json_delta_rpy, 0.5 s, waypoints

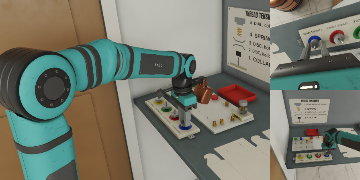R 547 320 41, 0 0 -100, -2 100 0, 31. Camera 163 -444 600, 24 87 -43, 94 -32 -14

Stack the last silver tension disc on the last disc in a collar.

{"arm": {"position": {"x": -0.2, "y": -0.4, "z": -0.6}, "grip": 0.42}}
